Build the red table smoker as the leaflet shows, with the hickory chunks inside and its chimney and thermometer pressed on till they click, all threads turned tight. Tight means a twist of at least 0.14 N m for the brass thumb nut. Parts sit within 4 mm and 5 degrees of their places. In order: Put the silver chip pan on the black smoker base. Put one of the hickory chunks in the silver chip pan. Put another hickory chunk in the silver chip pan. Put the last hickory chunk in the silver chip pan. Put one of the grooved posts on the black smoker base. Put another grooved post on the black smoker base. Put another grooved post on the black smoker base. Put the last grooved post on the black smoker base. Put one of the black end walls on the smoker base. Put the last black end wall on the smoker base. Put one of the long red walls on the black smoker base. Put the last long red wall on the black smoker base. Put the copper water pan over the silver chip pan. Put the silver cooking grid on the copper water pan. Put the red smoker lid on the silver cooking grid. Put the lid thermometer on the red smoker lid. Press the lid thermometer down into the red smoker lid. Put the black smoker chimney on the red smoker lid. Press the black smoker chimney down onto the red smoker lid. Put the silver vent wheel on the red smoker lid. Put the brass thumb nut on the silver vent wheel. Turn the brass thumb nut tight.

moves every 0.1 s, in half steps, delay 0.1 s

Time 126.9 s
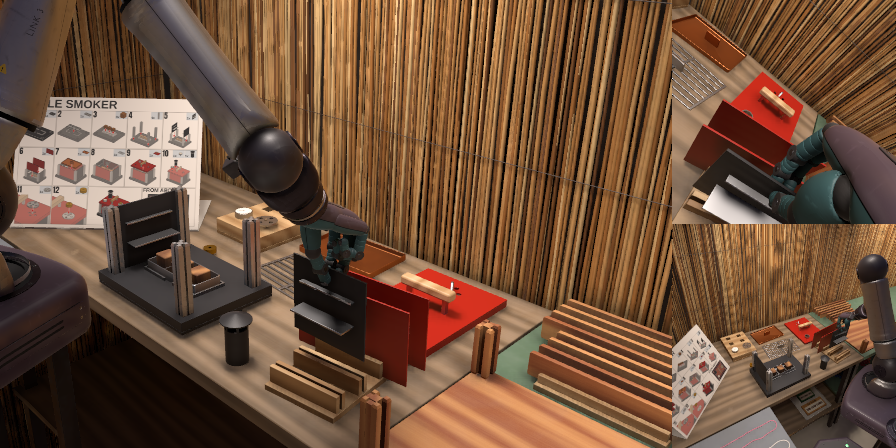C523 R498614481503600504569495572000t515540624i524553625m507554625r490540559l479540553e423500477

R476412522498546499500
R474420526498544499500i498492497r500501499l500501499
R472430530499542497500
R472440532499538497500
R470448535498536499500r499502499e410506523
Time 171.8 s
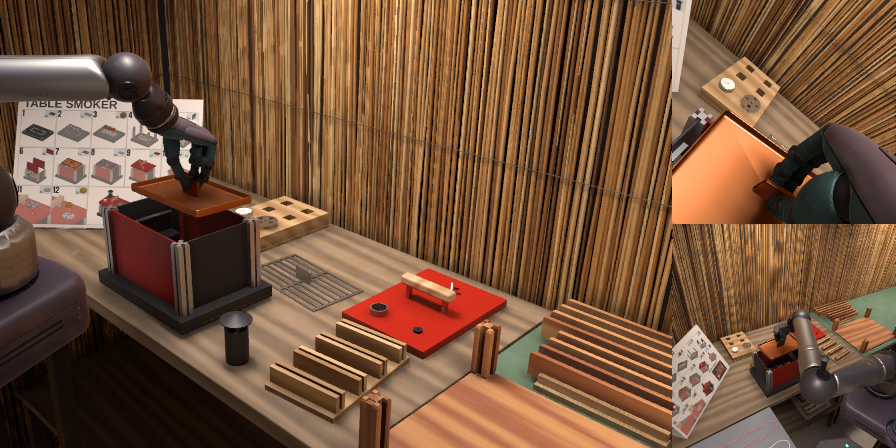C523 R435609555503600501567497574001t515538624i523554625m506554625r490542556l478542551e335555506

R482518486
hold
hold
hold
hold
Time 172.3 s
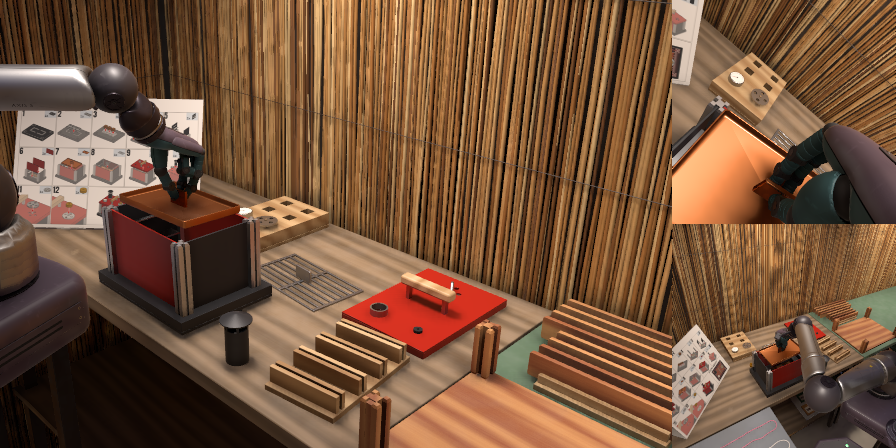C523 R431613553503600501567497574001t515538624i523554625m506554625r490542556l478542551e330557502

hold
hold
R501498498
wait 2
R502502501503504497500
R504508502506508496500
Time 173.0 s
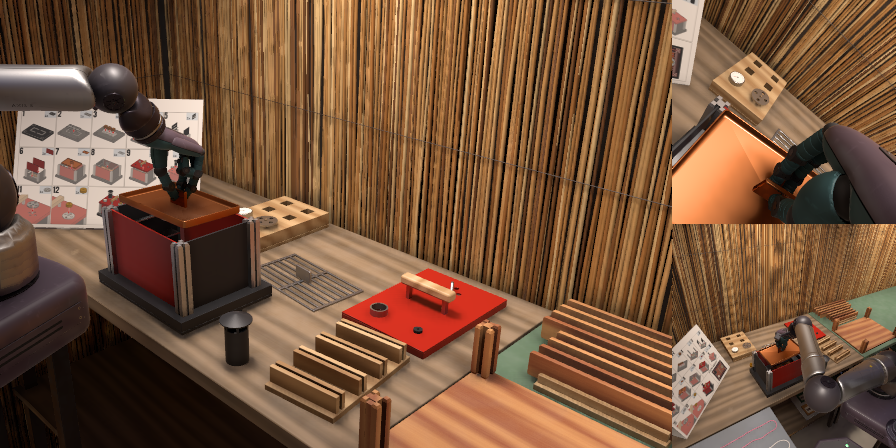C523 R431613553503600501567497574001t515538624i523554625m506554625r490542556l478542551e330557502

R502520501506508496500
R503530499e495532502
R501538498e497528503
R502540496e498526504
R502542496e500524504
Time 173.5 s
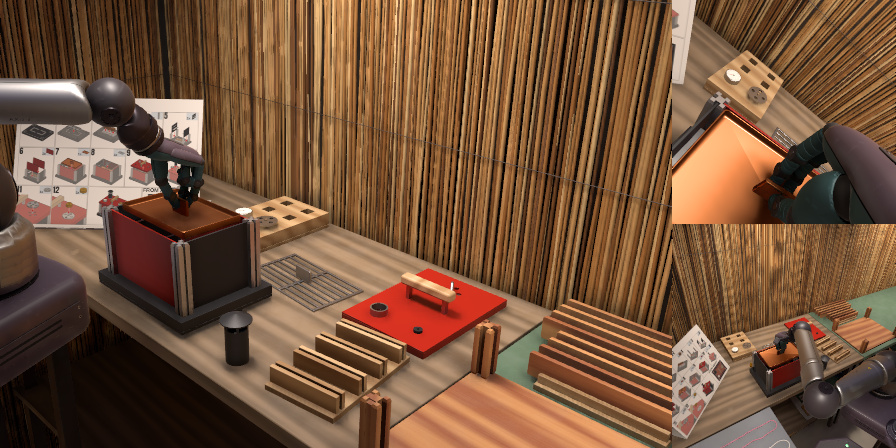C523 R431618554505600504570494572001t515538624i523554625m506554625r490542556l478542551e329561502

R502540496e500526504
R502540496e500526504
R501542498e500526504
R502546496t500514495m500492496r500501499e500530504
R501550498e502534505
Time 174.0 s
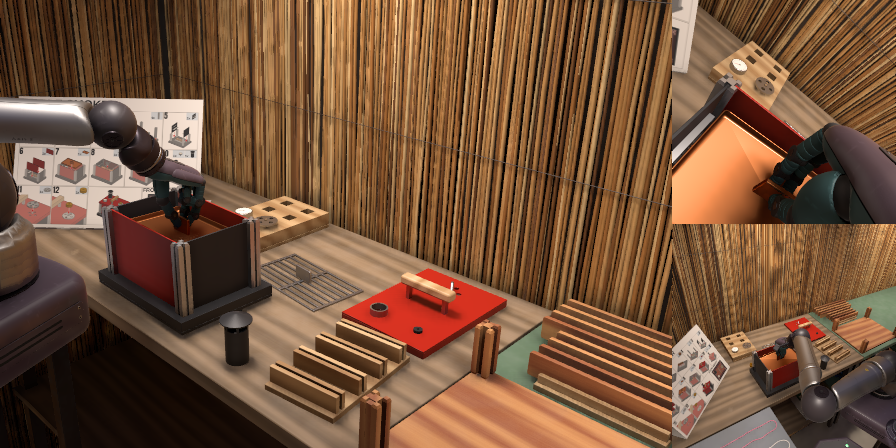C523 R431627554505600504570494571001t515538624i523554625m506554625r490542556l478542551e329566503

R502546496
R502536496
R502520496
hold
R501502498
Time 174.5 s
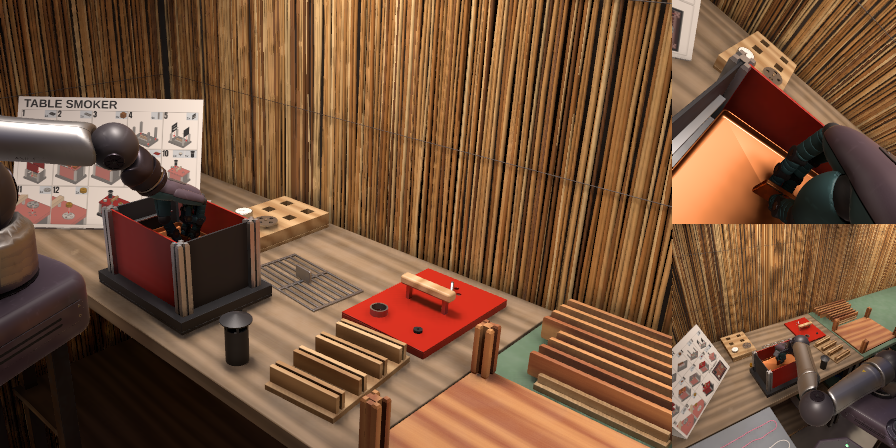C523 R432635554505600504570494571001t514538624i523553625m506554625r490543556l478542551e329572504

hold
Rt501514495i499494498
hold
Rt501507498i500497499m500496498
Rt499500500i499500500m500499500
Rt500498500i500502500m500502500
R499500497t500496500i500504500m500504500
Rt500492500i500510500m500510500r500499502l500499502
Ri500509500m500509500r500498506l500498504
Rt501496500i500506500r500499504l500499503
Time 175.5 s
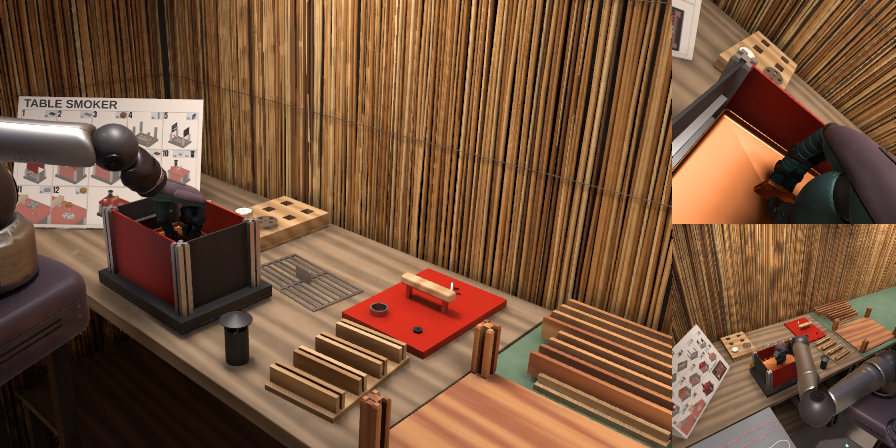C523 R431635554505600504570494571010t514533624i523558625m507559625r490543556l478541552e329572504

Rm500502500r500497504l501498503
Rr500499505l501498503
R502498496
Rl500500502
Rr500500502
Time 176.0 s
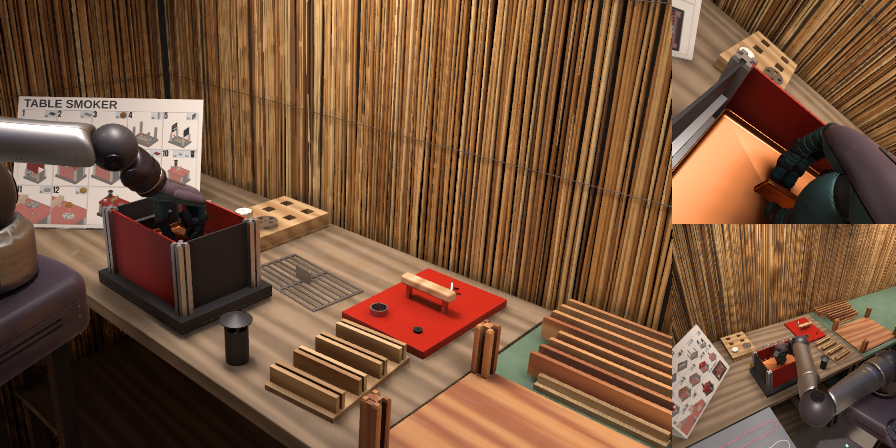C523 R431635554505600504570494571020t515529624i523564625m507565625r490540564l479538557e329572504

R501488498r500500501l500501501
R501472498l500500501
R502448496l500500501
R502422496e499450491
R515406500501500503500e512442503
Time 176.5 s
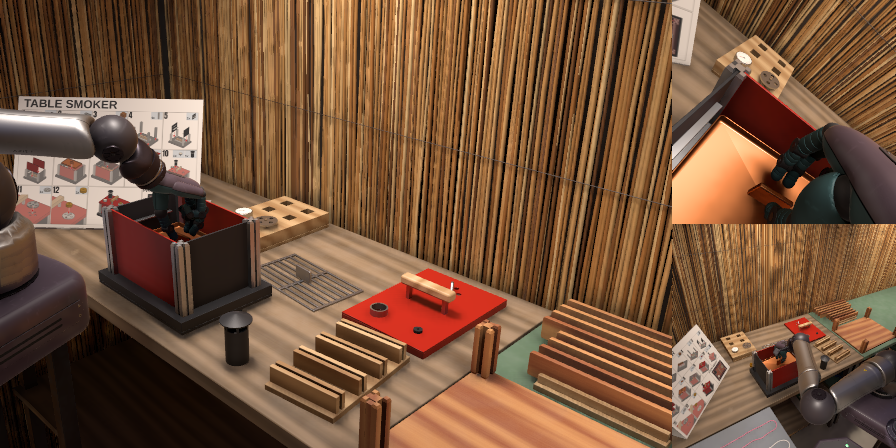C523 R431630554505600504570494571020t515529624i523564625m507565625r490540566l478539559e329570504

R539400505502502505500e534438523
R573414513502504505500e562444549
R602440521501504507500e591454573
R622470525503504508500e610472585
R630492526503504508500e623488586
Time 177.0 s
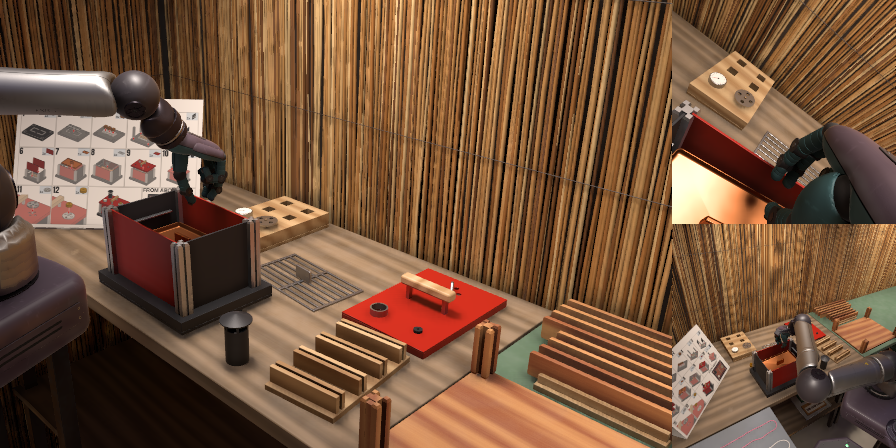C523 R443614556502600505571495570020t515529624i523564625m507565625r490540566l478539559e337558509

R632512527503504508500e627500579
R630528526503504508500e627510570
R626544524506506507500e624520560
R618560523506506507500e624530551
R606578520506504507500e612544542
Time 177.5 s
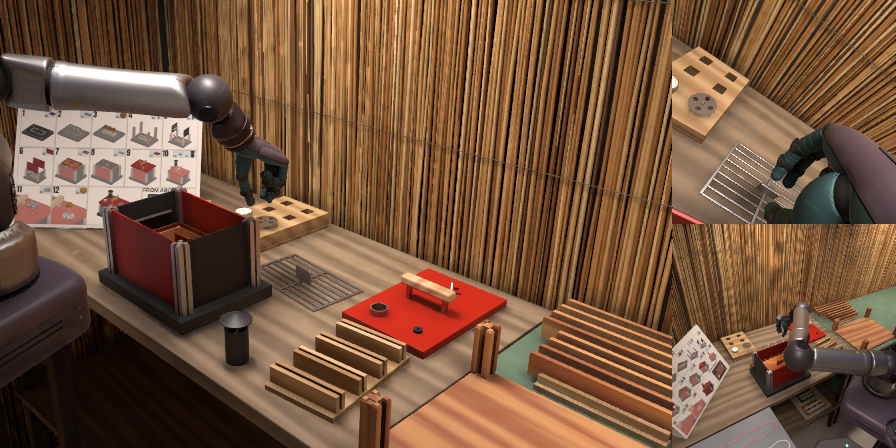C523 R469618562496600507573498568020t515529624i523564625m507565625r490540566l478539559e363558524

R592594519506504507500
R573604513504504506500
R551604508504504506500e567556517
R531592504504504506500e547554511
R515574500
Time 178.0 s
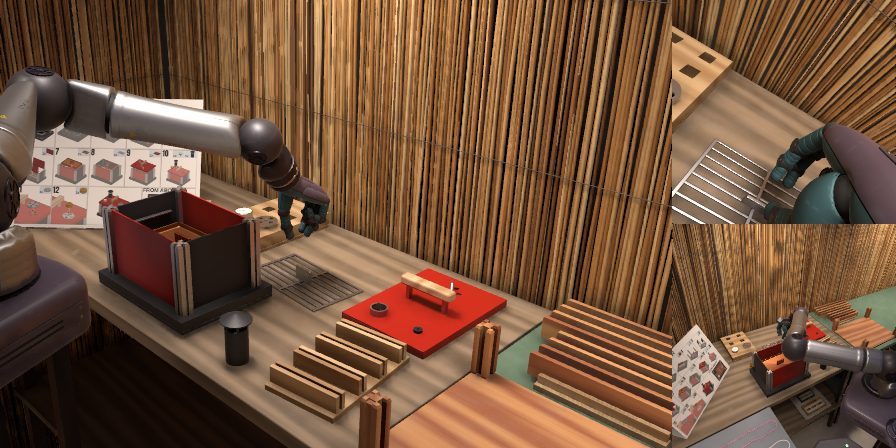C523 R484638565492599510575500566020t515529624i523564625m507565625r490540566l478539559e383567530

R507550499
R503528497502502501500
hold
hold
hold
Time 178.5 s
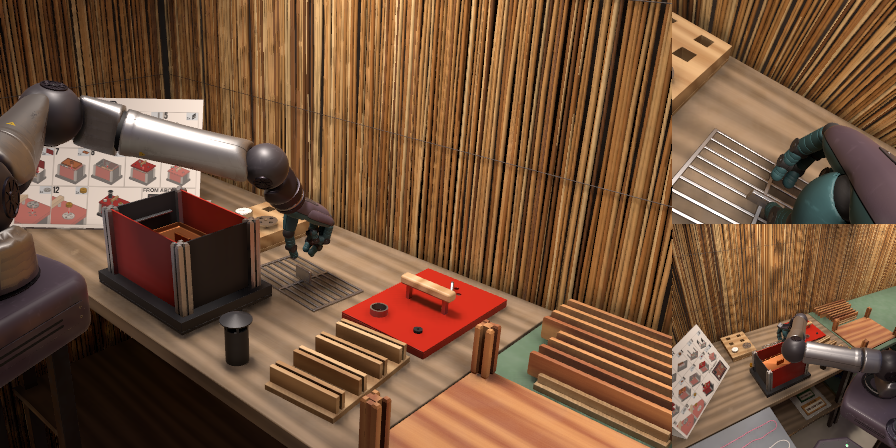C523 R486646565491599511576500565020t515529624i523564625m507565625r490540566l478539559e387573531

hold
R503510499
R504524500
R504540500
R504548500498500499500
R503546497
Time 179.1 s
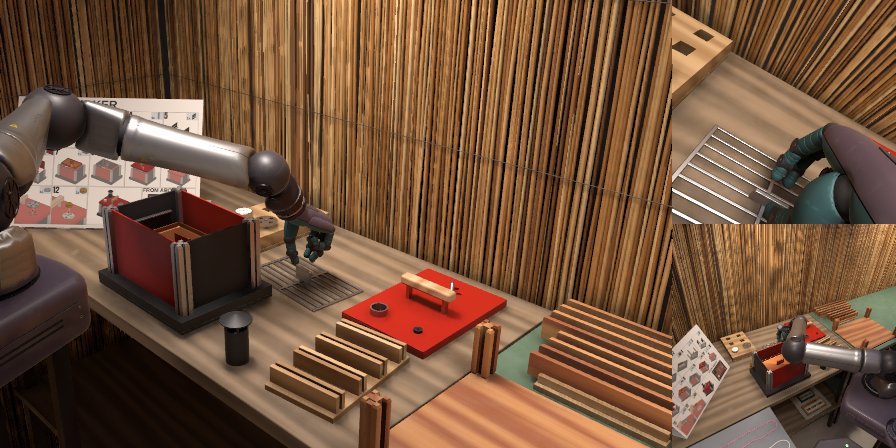C523 R486650565491599511576500565020t515529624i523564625m507565625r490540566l478539559e388574531

R502538496e504526500
Re504522500
R501512498
hold
hold
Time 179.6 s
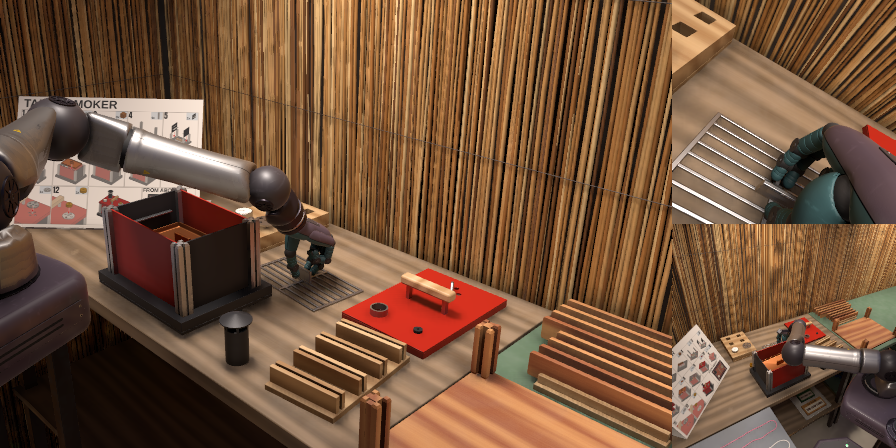C523 R487656565491599510576500565020t515529624i523564625m507565625r490540566l478539559e389579531

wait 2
Rt500503501i500495500m500495500
hold
Rt500504500i500495500m500495500
Rt500505500i500495500m500495500
Rt500505500i500495500m500495500
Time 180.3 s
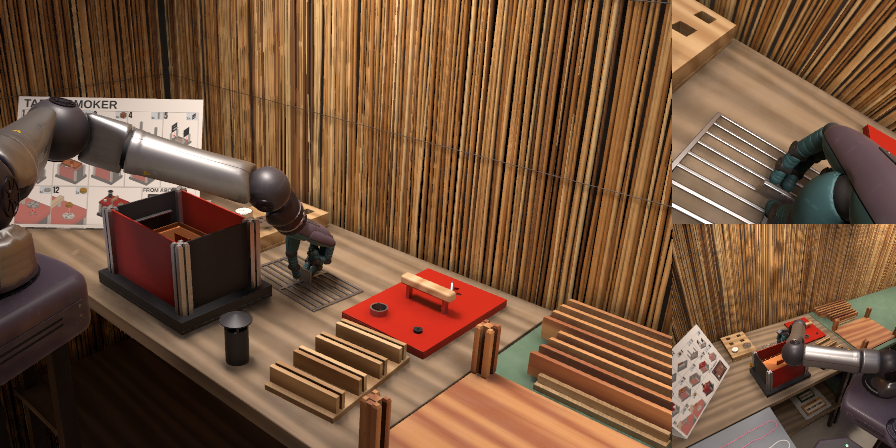C523 R487656565491599510576500565013t515532625i523559625m507560625r490540566l478539559e389579531

Rt500504500i500495500m500495500
Rt500505500i500494500m500494500
Rt500505500i500499500m500499500
Rt500505499i500498499m499498499
Rt501511496i499495497m499496497r500501498l501501498
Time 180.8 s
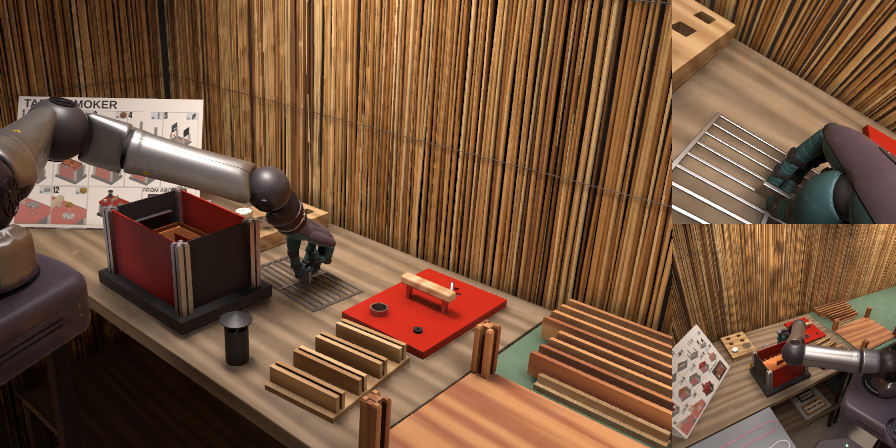C523 R487656565491599510576500565003t515536625i524554626m507554626r490540566l478539559e389579531

Rt501516493i498492496m499492495r500500497
Rl501501497
R499486497t501516494i498491497m499492496r500500497
R499468497r500500497l500500498
R499438497502498501500l500500498
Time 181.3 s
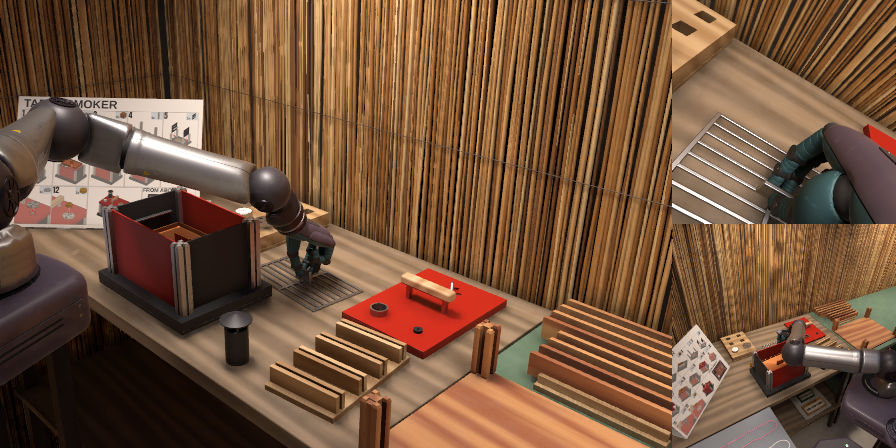C523 R487656565491599510576500565001t515538624i523554625m506554625r491540563l479540556e389579531

R499408497m500492497r500500497l500500498e492448499
R495382496501496498500e482440497
R490366494501496498500t502516494r500501497l500501498e479432493
R479356493501494498500e468422489
R470356490e463422485
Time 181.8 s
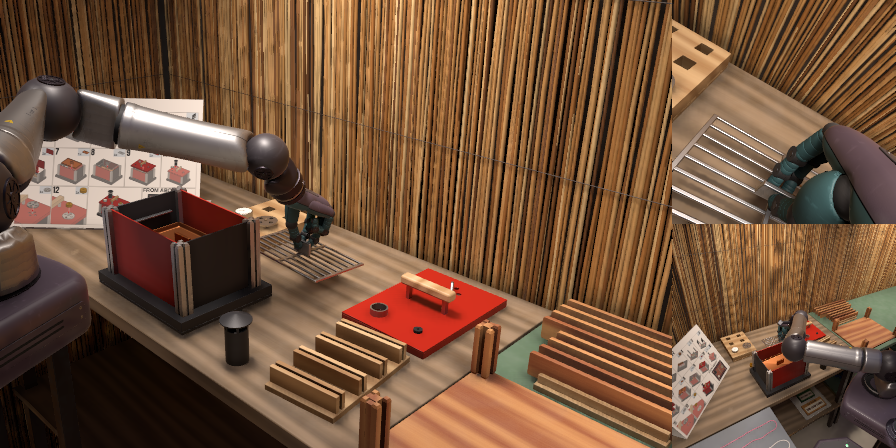C523 R486639565491599511575499566001t515537624i524553625m506554626r491540559l479540553e386569531

R458358487500494500500r499501499l500501498e452424480
R442366482e442426474
R423378477501494498500e423434466
R405396473r500501499e407444459
R385422469501494498500e391458450
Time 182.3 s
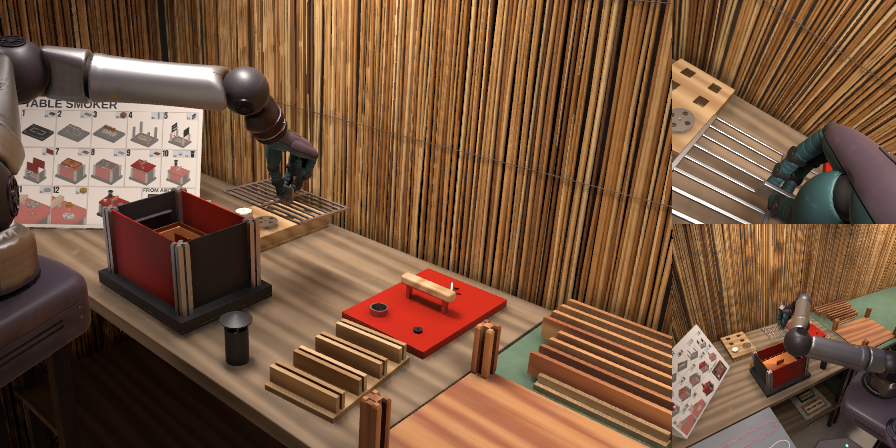C523 R476611563492599511573498569001t515537624i524553625m506554626r490542557l478542551e375554527

R373450467e381472442
R366482464498494499500e373490434
R364508463498494499500e373506430
R370528463e380520429
R382544466500496500500e395528430
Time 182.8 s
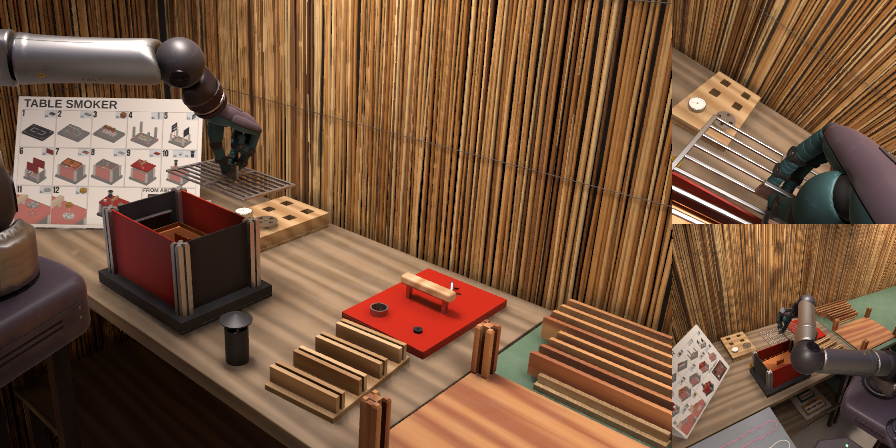C523 R451602558493599510570497571001t515537624i524553625m506554626r490542556l478542551e351549516

R406548472500496500500
R433546479500496500500
R460534488
R480520492
hold
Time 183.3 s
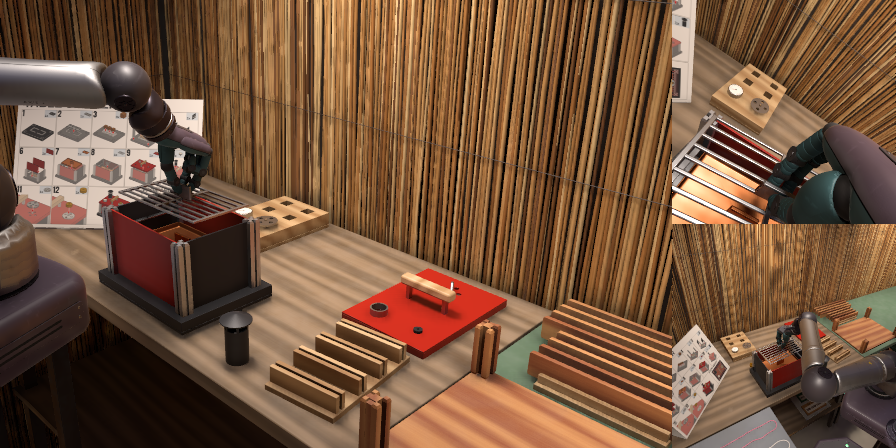C523 R432611554494599510568497573001t515537624i524553625m506554626r490542556l478542551e334554505

hold
hold
hold
R501504498500506500500
R503510499500512500500
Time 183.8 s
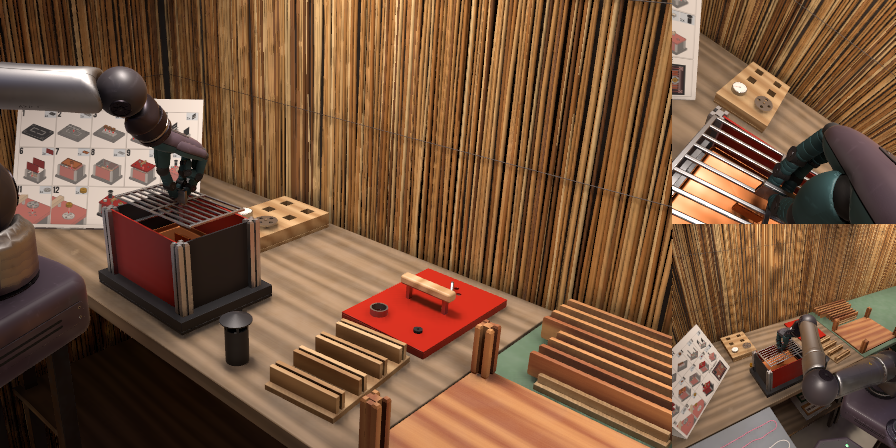C523 R431612554493599510568497573001t515537624i524553625m506554626r490542556l478542551e333554505

R501522498500512500500
R501530498
R501536498t503516495m499492496r500501500e494530504
R502540496500502500500
R502544496
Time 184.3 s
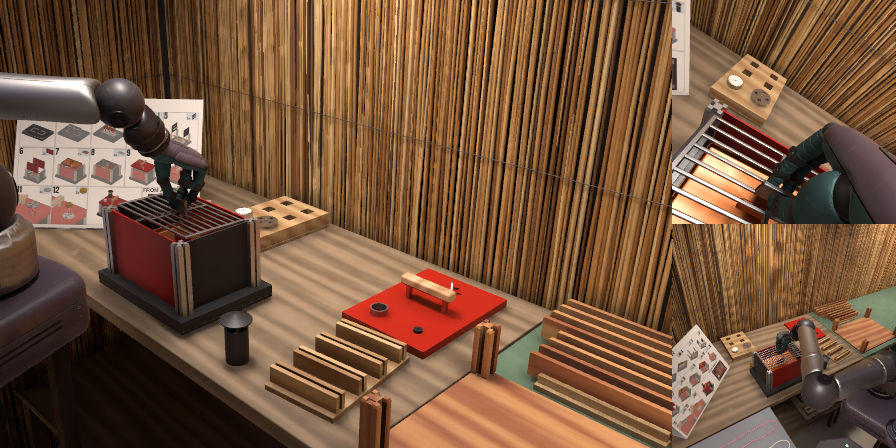C523 R431618554494599510572497569001t515537624i524553625m506554626r490543556l478542551e332557504

R502546496
R502536496
R502526496
R501512498
hold
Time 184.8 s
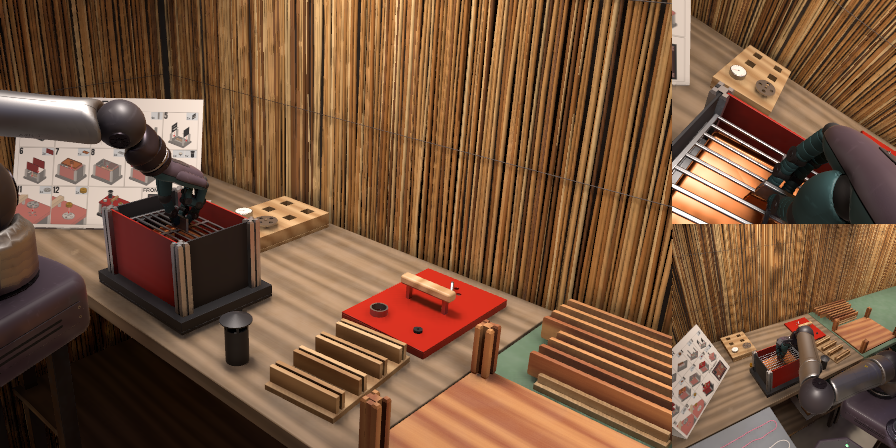C523 R431625554494599510573497569001t515538625i524553625m506554626r490543556l478542551e332562506

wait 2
Rt501508498i499496499m500496498
Rt500499500i500499500m500499500
Rt500498500i500502500m500502500
Rt500496500i500504500m500504500
Rt500491499i500512499m500512499r500499502l500499501
Rt500483499i500519499m500518499r500500504l500498505
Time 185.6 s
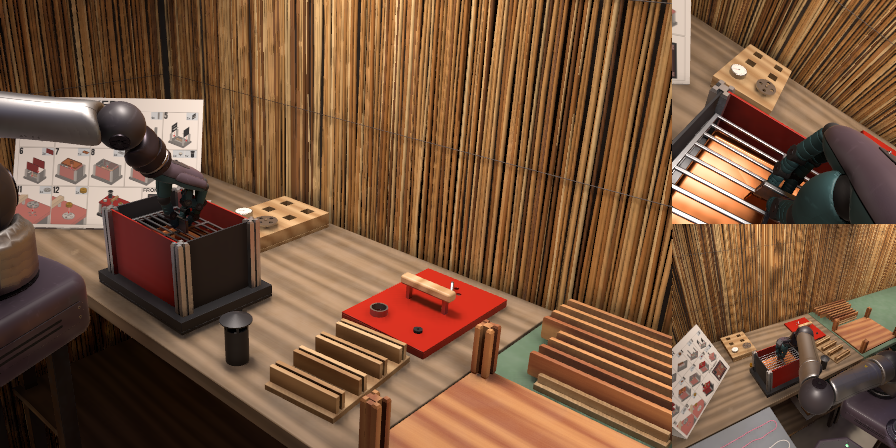C523 R431626554494599510573497569007t515534625i524556626m506557626r490543556l478542551e332563506

Rt500487500i500516500m500515500r500499504l500499504
Rt500493500i500509500r500497504l501498504
Rr500497504l501499504
Rr500499505l501499504
Rl500501503
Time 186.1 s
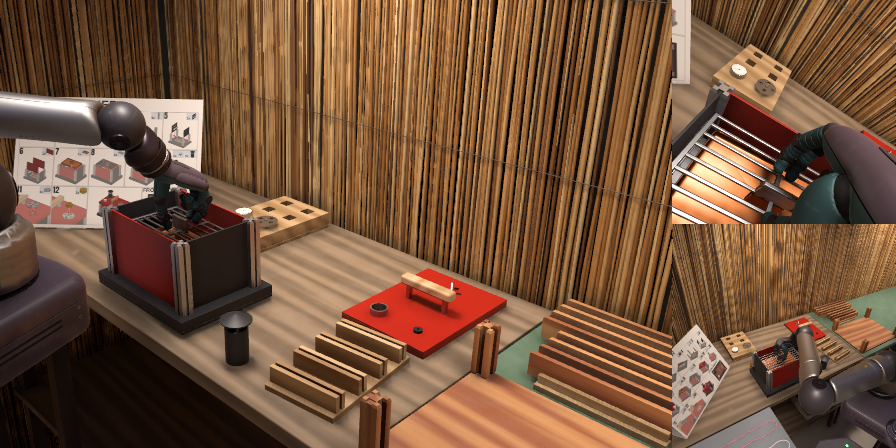C523 R431626554494599510573497569038t515520624i524573625m506573626r490540563l479539557e332563506

Rr500500502l500500502
R500498496m501500500r500500501l500500501
hold
hold
hold
R501488498
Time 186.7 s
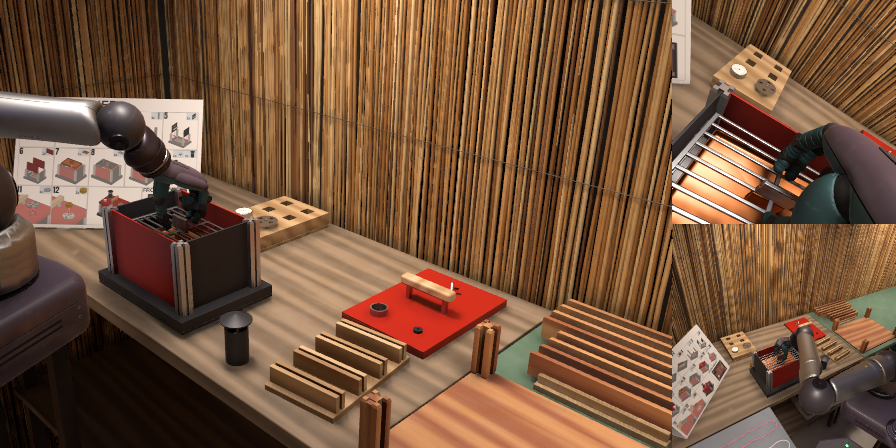C523 R431626554494599510573497569038t515520624i524573625m507573626r490540566l479539560e332563506

R501468498
R501440498e498470490
R502412496e497456486
R525408493
R567426489
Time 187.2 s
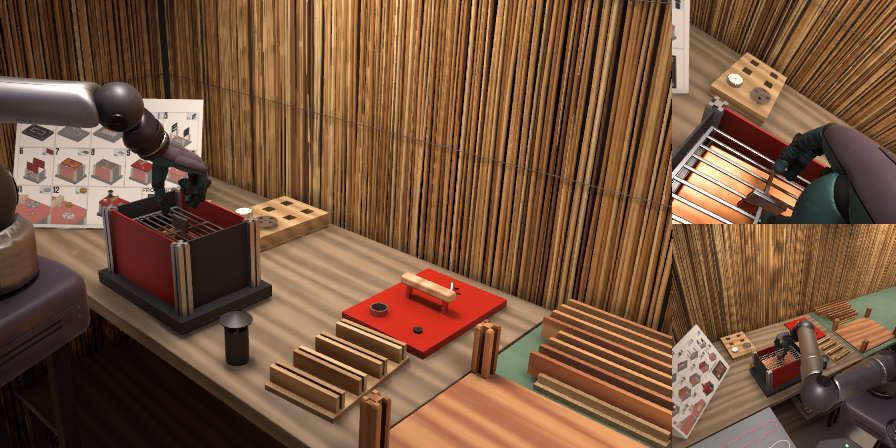C523 R431616554494599510573497569038t515520624i524573625m507573626r490540566l479539560e332559504

R608456484498500499500e585466566
R636480481497498497500e609480582
R643496479497498497500e621490583
R646504478497498497500e630494578
R646510478496500498500e636500569
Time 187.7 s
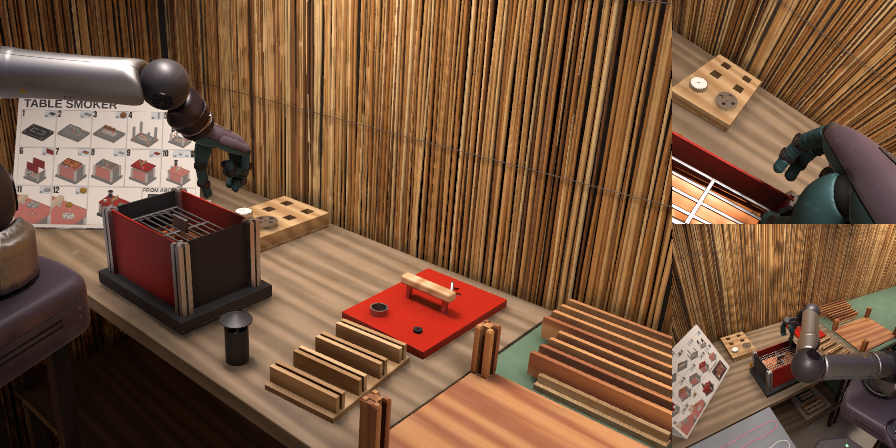C523 R453609550495600508572497569038t515520624i524573625m507573626r490540566l479539560e348552515

R646512478496500498500e640504560
R646516478e642510550
R646518478497498497500e644512540
R646522478e643518531
R644524477497498497500e642524522
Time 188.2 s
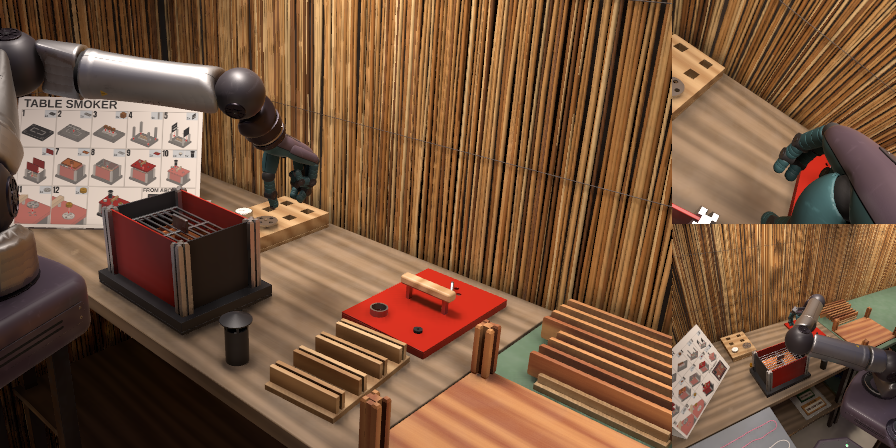C523 R482612546496600506571499570038t515520624i524573625m507573626r490540566l479539560e377552527

R644528477e642528513
R643528479497500497500e639530504
R643532479497500497500e639534495
R640536480497498497500e634538486
R638542480497498497500e633540477
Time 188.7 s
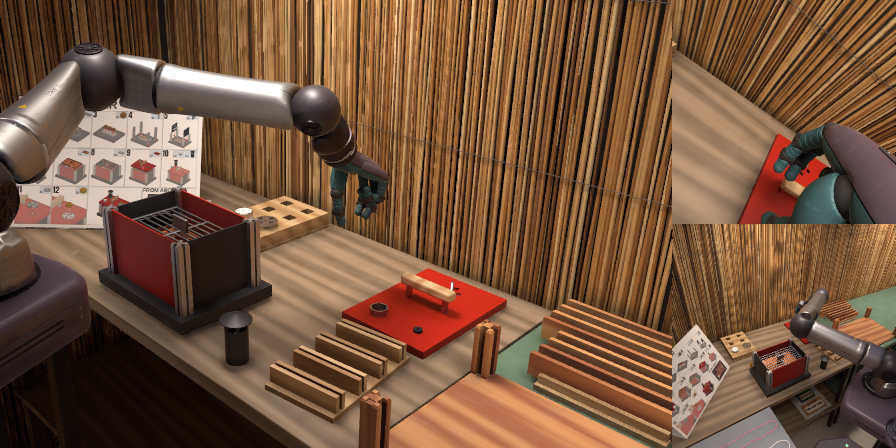C523 R511618541498600503571500571038t515520624i524573625m507573626r490540566l479539560e406557528

R637548479e632546468
R627554481497500497500e621550464
R611562483e609554461
R585564488499500497500
R556558491
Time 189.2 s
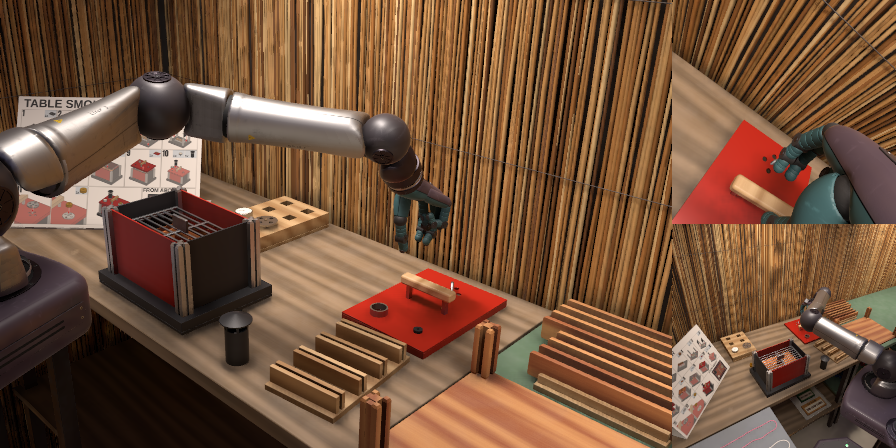C523 R537629537499600500570501571038t515520624i524573625m507573626r490540566l479539560e432566522

R530542495
R512524498499500497500
hold
hold
hold
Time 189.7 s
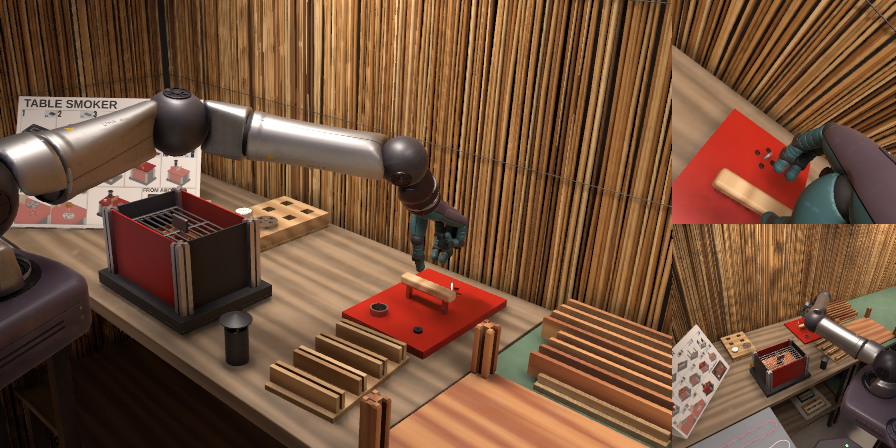C523 R543636536500600500570501571038t515520624i524573625m507573626r490540566l479539560e439572518

hold
hold
hold
hold
R496498498
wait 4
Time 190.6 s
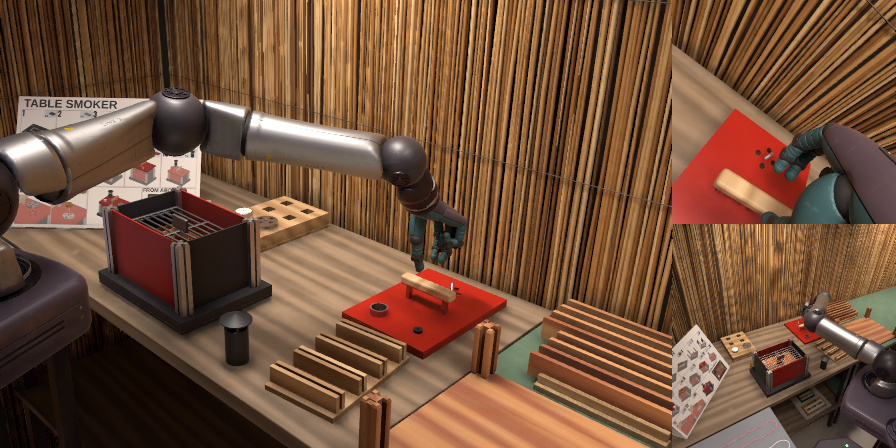C523 R542636536500600500570500571038t515520624i524573625m507573626r490540566l479539560e438572518

R500512500
R501528503
R501546503
R501556503
R499554502503500499500
R498546499e505534498
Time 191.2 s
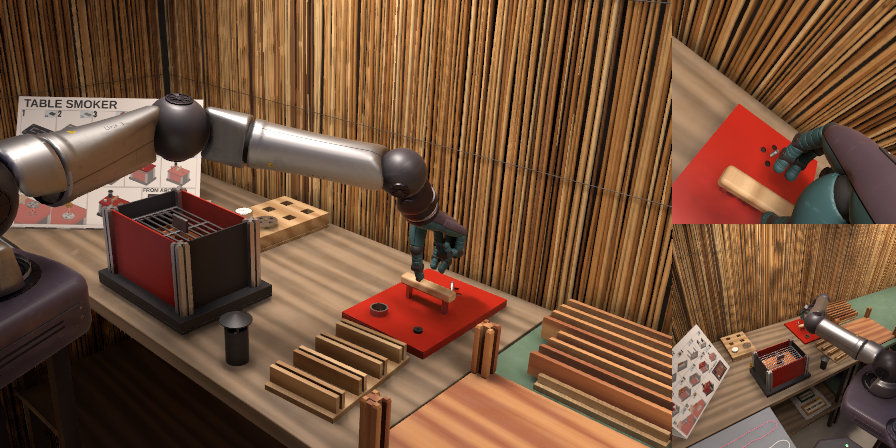C523 R543642537500600500570501571038t515520624i524573625m507573626r490540566l479539560e439574518

R498528499e503526499
hold
hold
hold
hold
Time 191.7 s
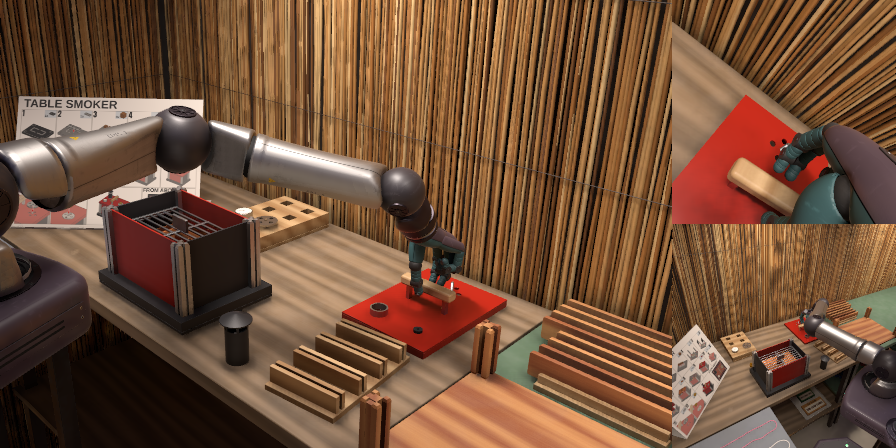C523 R543648537500600500570500571038t515520624i524573625m507573626r490540566l479539560e440578518

Rt500505500i500496500m500494500
hold
Rt500505500i500496500m500494500
Rt500504500i500496500m500494500
Rt500504500i500496500m500494500
Rt500504500i500496500m500494500
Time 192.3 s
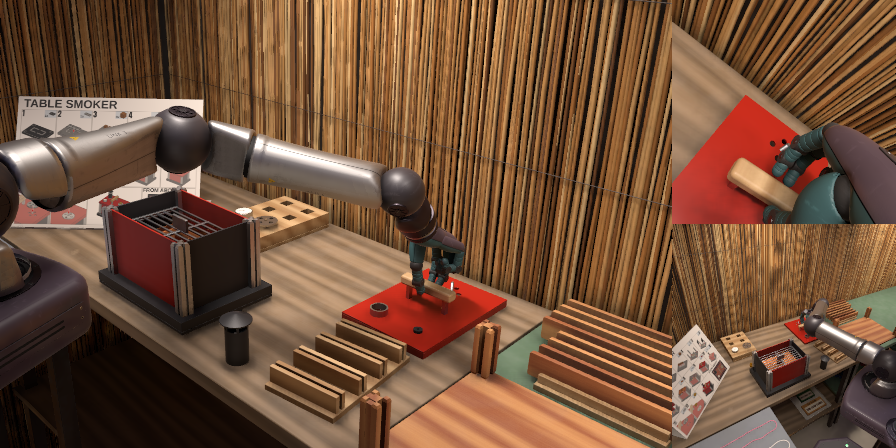C523 R543648537500600500570500571025t515526624i524568625m507565626r490540566l479539560e440578518

Rt500499500i500496500m500494500
Rt500499500i500496501m500499500
Ri500496500
Ri500495500
Ri500494500
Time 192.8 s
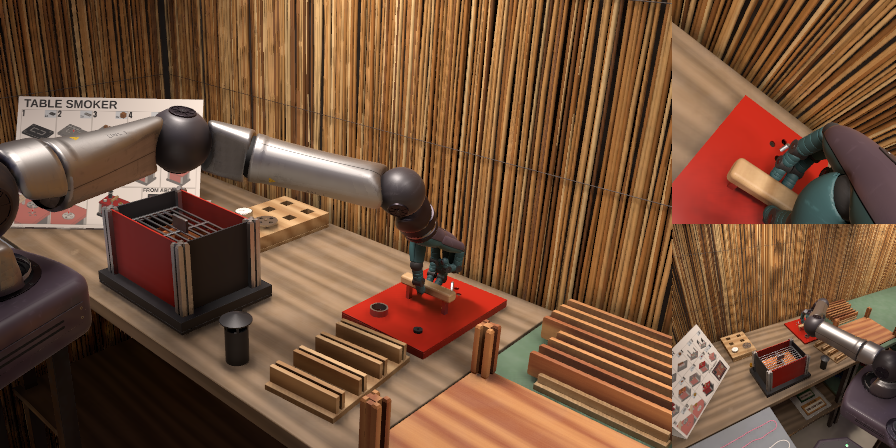C523 R543648537500600501570500571021t515526625i524562626m507562626r490540566l479539560e440578518

Rt500507498i499497499m499496498
Rt501519495i498492497m499490496r500500498l500501498
Rt503530489i497487494m499486493r500500497l501500497
R499486497t504531488i497485494m499485493l501500497
R498468499500502500500t504531488m499485493r500500497l501501497
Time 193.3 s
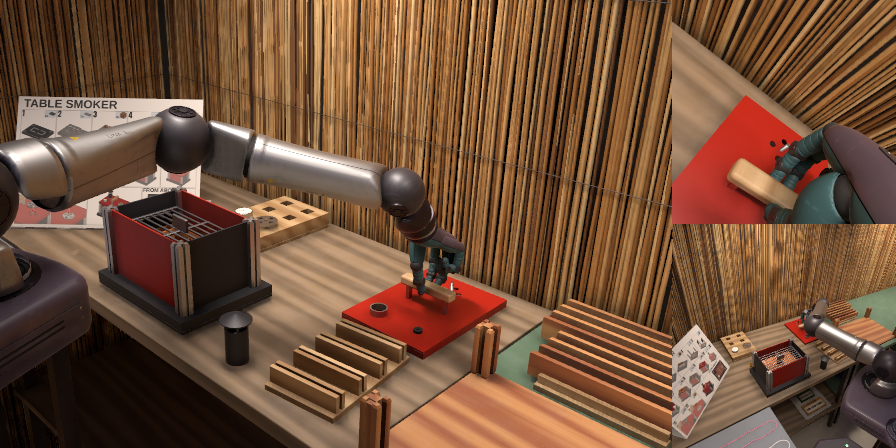C523 R543648537500600500570500571016t515529624i524560625m506560625r490540564l479539557e440578518

R494436500500510500500i498485494r500500497l501500498
R485404500500522500500t503530488l500500498e461458521
R467380501500534500500r500500497l500500498
R446370504500544500500
R425372508500548500500r500501497l500501498e390448541
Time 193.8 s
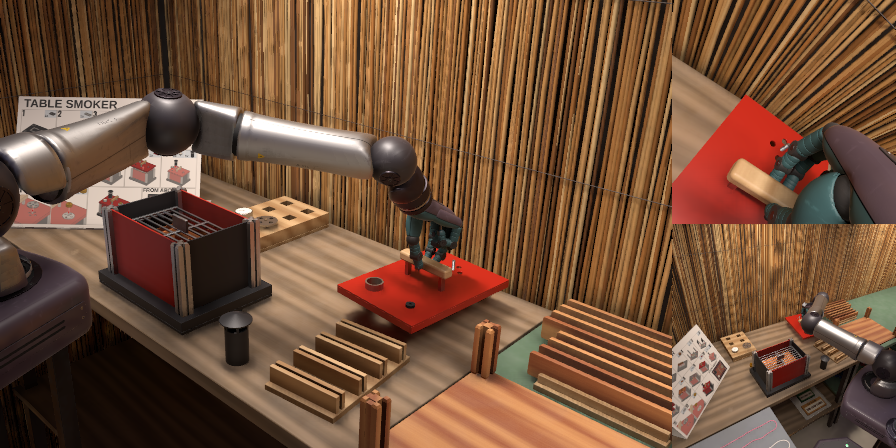C523 R540634537500600501578500562016t515529624i524560625m506560625r491540560l479540554e435572521

R406382508498550499500e371458539
R390396510498550499500e364472535
R378406512500552500500r499501499l500501499e357482527
R369418513500552500500e352494518
R365428513500552500500e353510510
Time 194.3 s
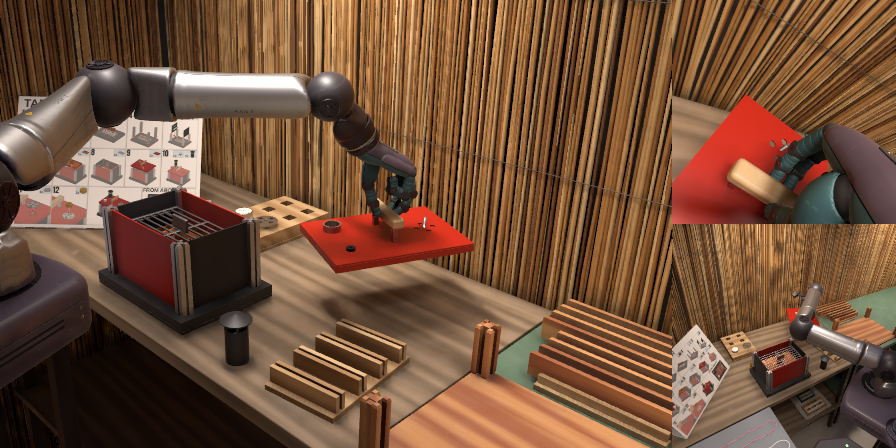C523 R520613540501600501595499531016t515529624i524560625m506560625r490541557l479541552e410564529

R360440513499550502500r500501499l500501499e358520502
R358448513497550501500e364528493
R356454514497550501500e374532486
R354460513498552499500e377538479
R354466513500552500500e387542475
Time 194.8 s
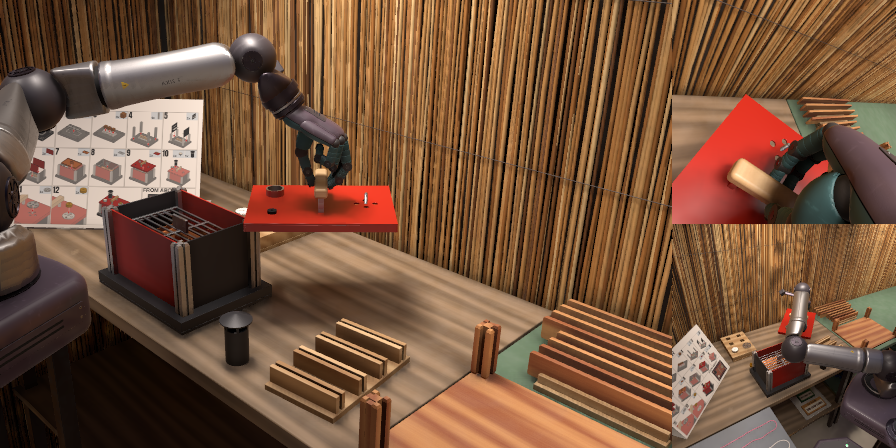C523 R492602544500600500600500497016t515529624i524560625m506560625r490542556l478542551e381567530

R351472514500552500500
R351478514499552502500e411536469
R351484514497550501500e418534468
R351490514497550501500e428534466
R351494514497550501500e434530466
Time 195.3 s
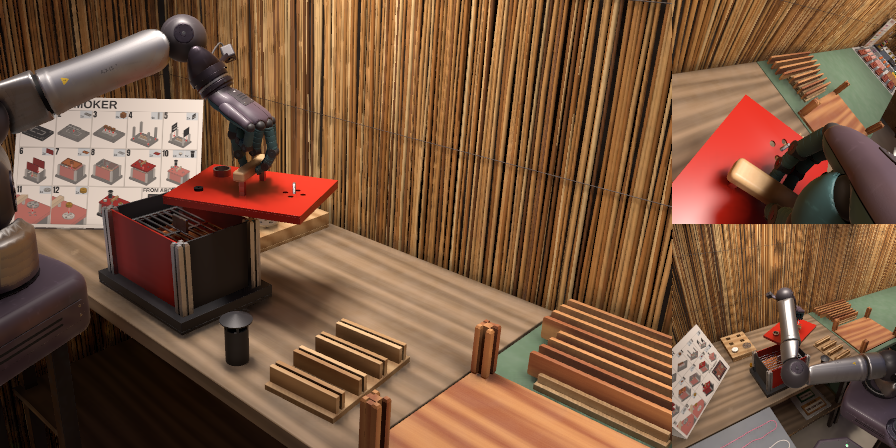C523 R462598549501600501593500462016t515529624i524560625m506560625r490542556l478542551e360575525

R356500514499550502500e442524467
R365510511499546502500e443510465
R390516510497540501500e448480468
R418522505497532501500e458468476
R449520503497522501500e470468483
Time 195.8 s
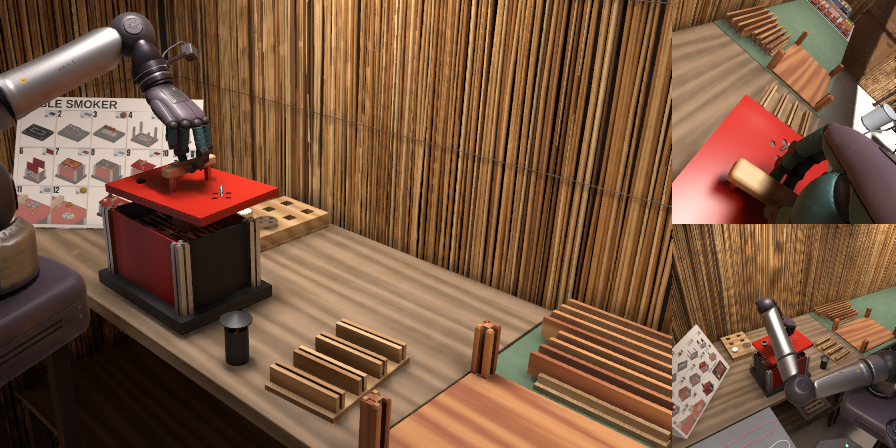C523 R436599553501600500576500435016t515529624i524560625m506560625r490542556l478542551e347578518

R474512500
hold
hold
hold
hold
hold
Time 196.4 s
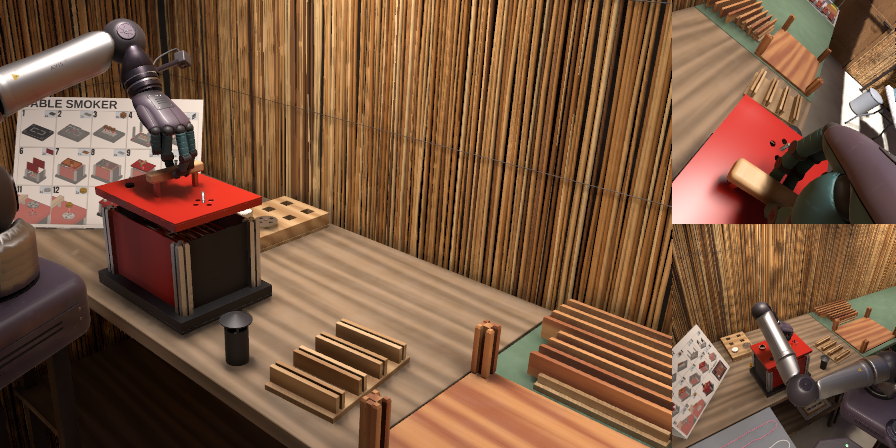C523 R431602553500600499571499430016t515529624i524560625m506560625r490542556l478542551e343574516

hold
R503496497502500501500
hold
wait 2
R504502495
R505510493501500503500
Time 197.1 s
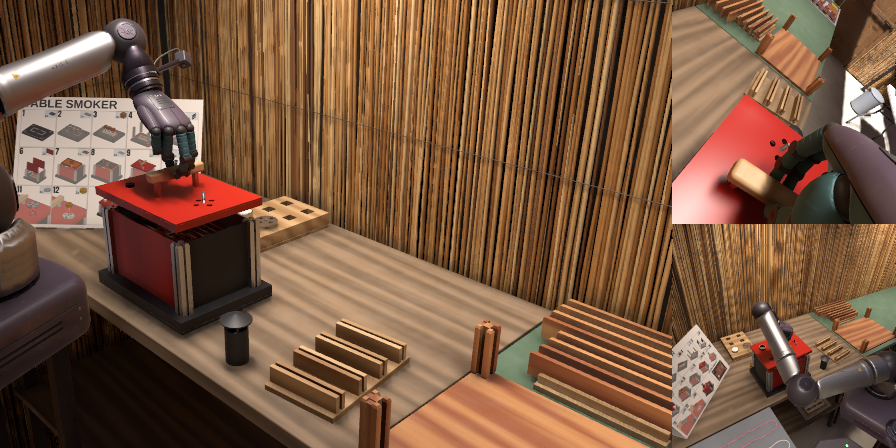C523 R431602553500600500571500430016t515529624i524560625m506560625r490542556l478542551e344574516

R505522493
R505530493
R502536494
R502536496
R501528498
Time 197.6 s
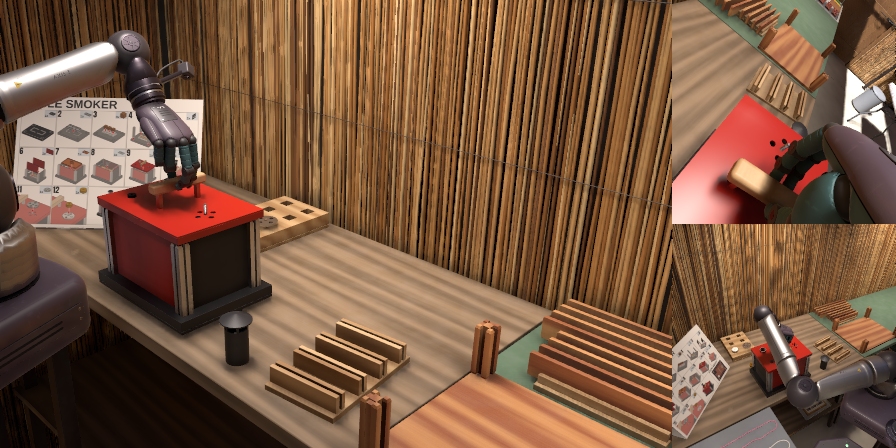C523 R432608553499600500571501430016t515529624i524560625m506560625r490542556l478542551e343576516

R501520498
hold
Rt502531488r500501499
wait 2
R501500498t501516496i498493498m500492497
Rt501500500i500499500m500499500r500499500
